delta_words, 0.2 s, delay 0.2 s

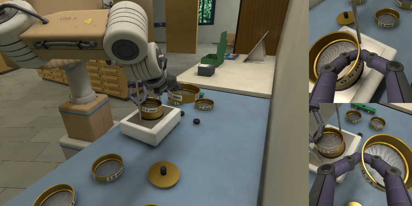R 31 209 518, 25 57 78, 97 -9 -24, 0, tips 0 -5 145, 0 7 146. L -90 326 671, 8 53 -85, -100 6 -6, 0, tips 0 5 145, 0 -6 146. Base. Camera 461, -3 44 90, 100 6 0

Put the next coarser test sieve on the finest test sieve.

R right 0 tipaway 0t500524485i500461471 L right 3 down 11 tipaway 0t500476485i500539470 B500500500
